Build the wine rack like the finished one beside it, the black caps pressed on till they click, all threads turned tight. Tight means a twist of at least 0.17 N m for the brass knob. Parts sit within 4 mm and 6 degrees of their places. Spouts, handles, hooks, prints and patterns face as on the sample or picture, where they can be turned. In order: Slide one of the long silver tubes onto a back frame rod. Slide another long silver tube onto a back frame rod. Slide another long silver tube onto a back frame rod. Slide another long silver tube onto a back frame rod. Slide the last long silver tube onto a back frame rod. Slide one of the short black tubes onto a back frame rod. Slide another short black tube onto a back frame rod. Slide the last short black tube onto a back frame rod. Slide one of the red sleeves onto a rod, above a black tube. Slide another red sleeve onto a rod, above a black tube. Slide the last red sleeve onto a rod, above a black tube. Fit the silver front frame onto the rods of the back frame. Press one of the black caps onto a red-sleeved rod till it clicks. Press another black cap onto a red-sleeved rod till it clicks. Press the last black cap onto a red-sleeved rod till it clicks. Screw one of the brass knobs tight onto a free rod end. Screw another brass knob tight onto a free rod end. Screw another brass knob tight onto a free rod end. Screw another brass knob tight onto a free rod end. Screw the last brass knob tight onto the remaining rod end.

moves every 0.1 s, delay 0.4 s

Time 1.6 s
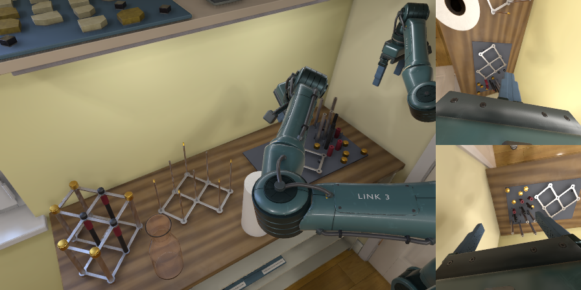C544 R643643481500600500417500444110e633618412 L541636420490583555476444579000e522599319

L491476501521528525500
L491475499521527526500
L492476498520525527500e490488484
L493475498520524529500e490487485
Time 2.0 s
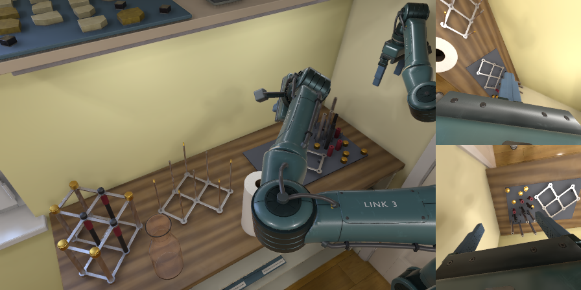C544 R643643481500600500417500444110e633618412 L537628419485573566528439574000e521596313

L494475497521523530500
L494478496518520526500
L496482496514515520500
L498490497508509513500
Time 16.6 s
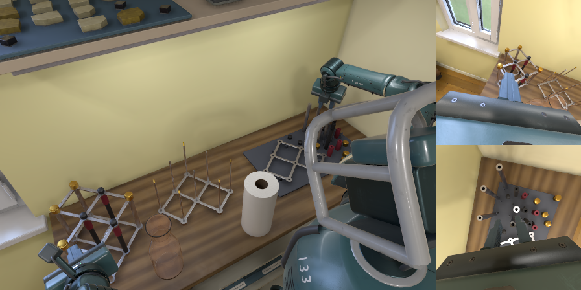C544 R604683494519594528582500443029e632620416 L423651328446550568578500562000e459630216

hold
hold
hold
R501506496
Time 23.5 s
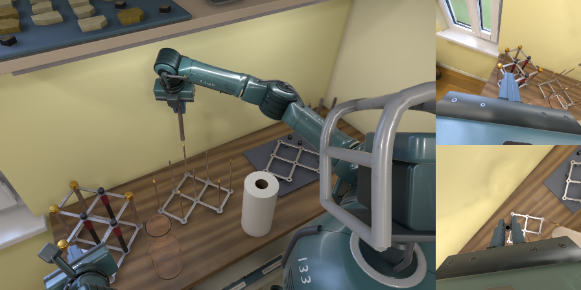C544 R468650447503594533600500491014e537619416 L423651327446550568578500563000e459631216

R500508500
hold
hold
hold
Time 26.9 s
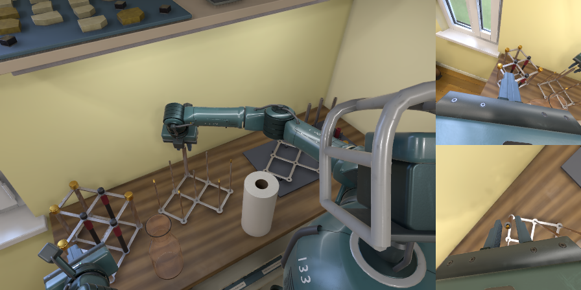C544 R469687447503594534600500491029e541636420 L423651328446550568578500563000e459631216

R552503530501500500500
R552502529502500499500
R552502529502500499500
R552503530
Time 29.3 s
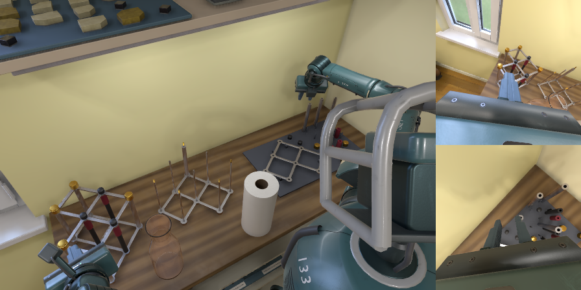C544 R591681510504589545600500492029e626628421 L423651328446550568578500562000e459631216

R504502503
hold
hold
hold
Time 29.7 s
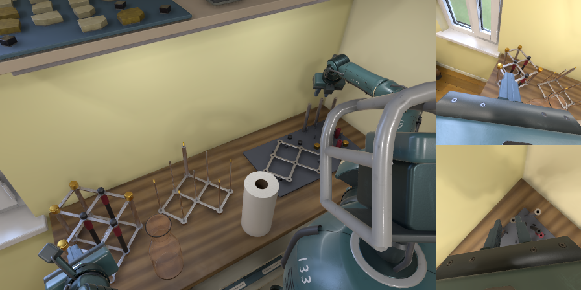C544 R607685518504588546600500492029e626629421 L423651328446550568578500562000e459631216

hold
R500501500
R499501500
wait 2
R500500500
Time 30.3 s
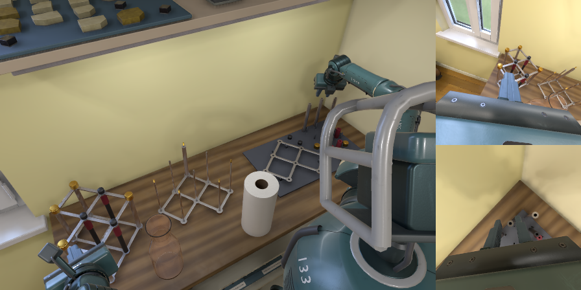C544 R607685518504588547600500492029e626629421 L423651328446550568578500563000e459631216

hold
R501503501
R503509501
R503516501500501500500
R502521501
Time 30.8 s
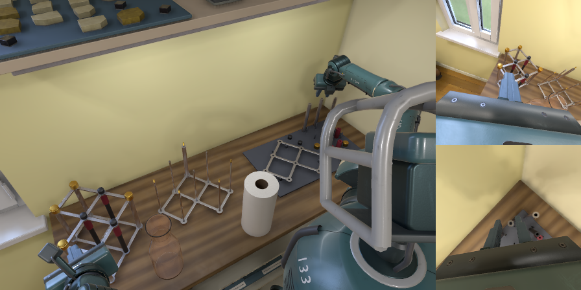C544 R607685518504588547600500492029e625629421 L423651328446550568578500562000e459631216

R500521500
R500516500
R500510500
hold
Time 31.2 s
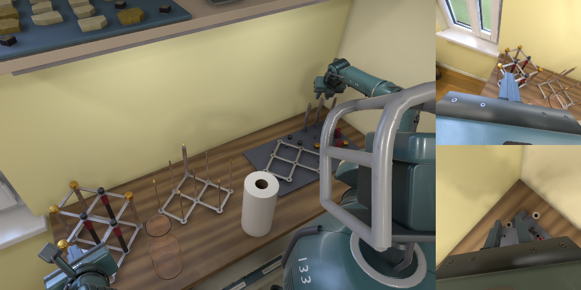C544 R608691519505588547600500491029e624629422 L423651328446550568578500562000e459631216

hold
hold
R500500500500500500478
hold
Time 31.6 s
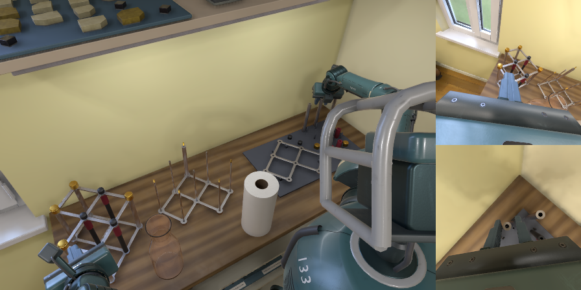C544 R608695519505588547600500491029e623630423 L423651328446550568578500563000e459631216

hold
hold
hold
hold
hold
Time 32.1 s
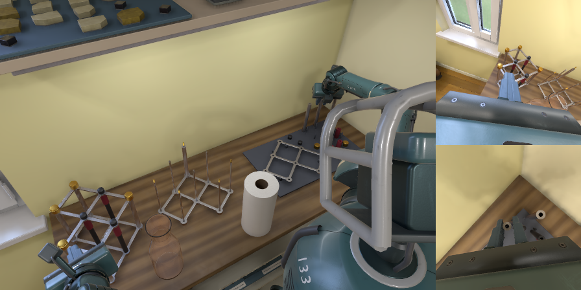C544 R608695519505588547600500491014e623630423 L423651328446550568578500563000e459631216

hold
R500490500
R500479500
R501463500
R499452499
R497444497
R492444494501499500500
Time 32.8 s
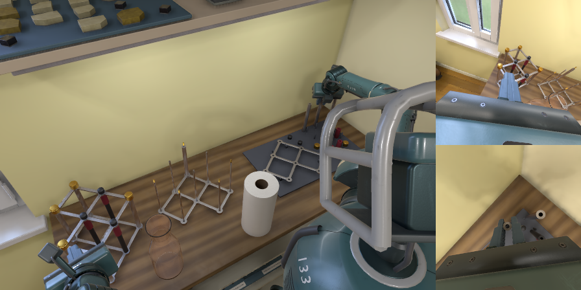C544 R608693519505588547600500491014e624629422 L423651328446550568578500563000e459631216

R483447488501498500500
R474452481500497500500
R466462475500496500500
R459471470500494500500
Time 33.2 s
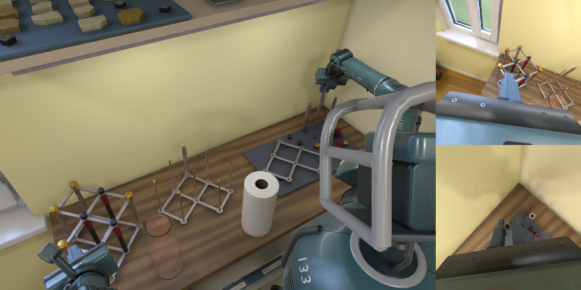C544 R607673518504588547600500491014e626627421 L423651328446550568578500563000e459631216

R455484466500494500500
R453492464499494500500
R452497464499494500500
R450498464499493501500
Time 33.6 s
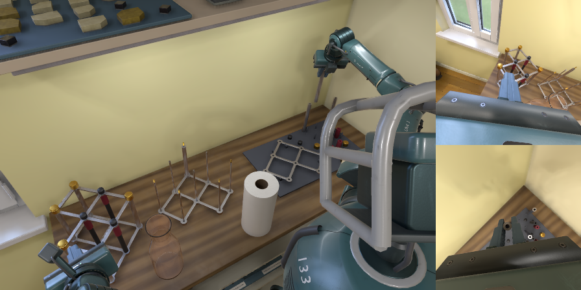C544 R595655510502588548600499496014e627626420 L423651328446550568578500563000e459631216

R451499464500494501500
R451499463500494500500
R452498464499494500500
R451498464499493500500
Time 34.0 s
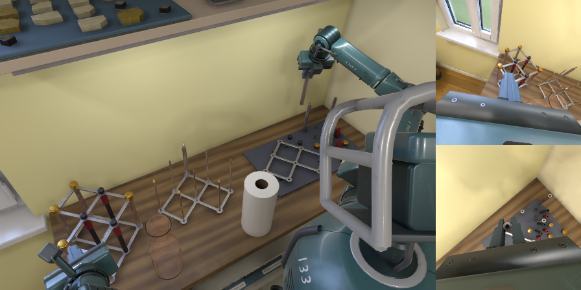C544 R575651496499588548600499505014e626626421 L423651328446550568578500563000e459631216

R452498464500493500500
R452498463500494500500e471504512 Le499500500
R452497463499494501500
R452497463499494501500
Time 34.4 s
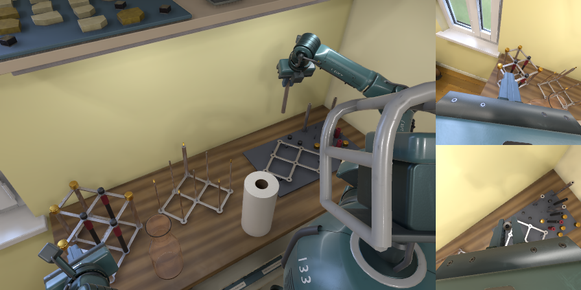C544 R555650482494588547599499513014e619629425 L423651328446550568578500563000e459631216

R452498464500494500500
R452497464500494500500e456503508
R452498463500493500500e455501505
R452497463500493500500e452501502
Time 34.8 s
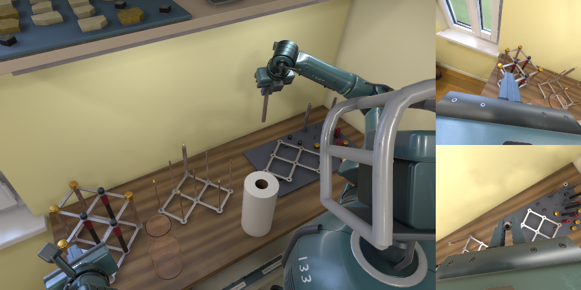C544 R534649467490588546597500522014e605631430 L423651328446550568578500563000e459631216

R452497463500494500500e453496500
R453497464500494500500e457486497 Le500501499
R452497463500494500500e459482494
R452497463499494501500e459479491
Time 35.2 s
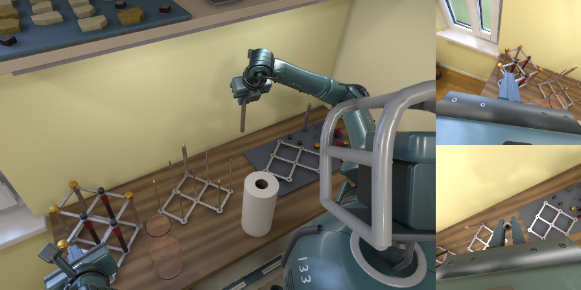C544 R514649453486588545595499531014e586632433 L423651328446550568578500563000e459631216

R453499463499494501500e458485488 Le500497500
R453499464500493500500
R452500463500493500500
R452500463500494500500
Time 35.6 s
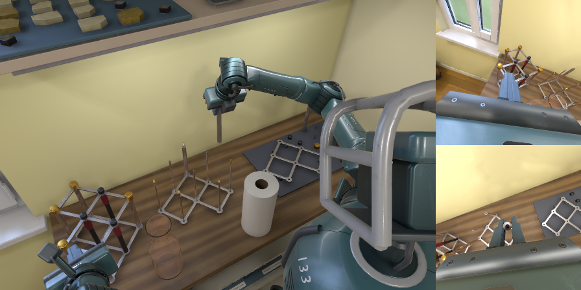C544 R493648438482588544592499539014e568625431 L423651328446550568578500563000e459632216

R453500463500494501500
R453500464500494501500
R456500466500494500500
R460501469500494500500
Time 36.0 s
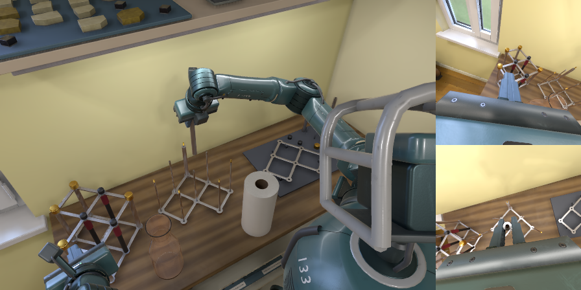C544 R473647424478588542588499547014e549622424 L423651328446550568578500563000e459631216

R472504478
R483507487500498501500
hold
R498502499
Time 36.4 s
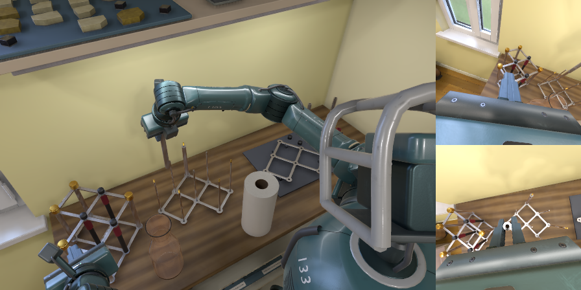C544 R454648410475589540584499554014e532621412 L423651328446550568578500563000e459631216

hold
hold
hold
hold
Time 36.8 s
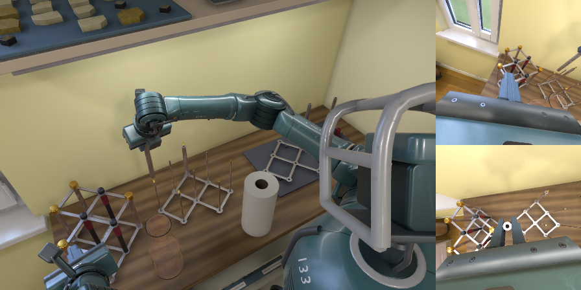C544 R447650406474588539582500557014e529621409 L423651328446550568578500562000e459631216

R501499500
hold
R501499500
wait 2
R500505500
R500510500501500500500
R500514500
R500513500
R500508500
